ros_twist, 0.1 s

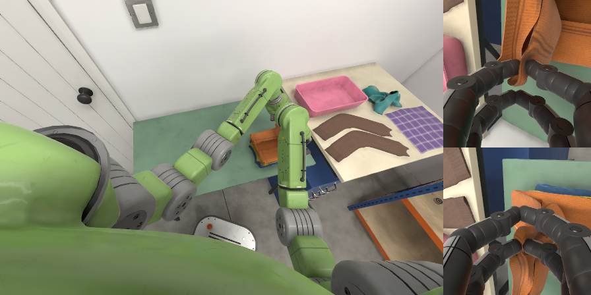R 540 -186 964, 30 -42 -86, -49 71 -51, 0, tips 18 -1 147, 18 8 148, -18 13 145, -18 -3 145. L 673 -92 963, 30 -41 -86, -49 71 -51, 0, tips 19 13 146, 18 -3 146, -18 -6 147, -18 3 147. Base. Camera 97 19 1567, 46 15 -87, 30 -95 0

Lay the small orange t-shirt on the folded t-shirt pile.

right_twist: {linear: {x: -0.031, y: 0.045, z: -0.057}, angular: {x: 0.06, y: 0.01, z: 0.03}}
right_gripper: {position: 0.000}
right_thumb: {thumb_x: 0.000, thumb_y: 0.000, thumb_z: 0.000}
right_index: {index_x: 0.000, index_y: 0.000, index_z: 0.000}
right_middle: {middle_x: 0.000, middle_y: 0.000, middle_z: 0.000}
right_ring: {ring_x: 0.000, ring_y: 0.000, ring_z: 0.000}
left_twist: {linear: {x: -0.035, y: 0.045, z: -0.058}, angular: {x: 0.06, y: 0.11, z: 0.00}}
left_gripper: {position: 0.000}
left_thumb: {thumb_x: 0.000, thumb_y: 0.000, thumb_z: 0.000}
left_index: {index_x: 0.000, index_y: 0.000, index_z: 0.000}
left_middle: {middle_x: 0.000, middle_y: 0.000, middle_z: 0.000}
left_ring: {ring_x: 0.000, ring_y: 0.000, ring_z: 0.000}
cmd_vel: {linear: {x: 0.000, y: 0.000}, angular: {z: 0.00}}
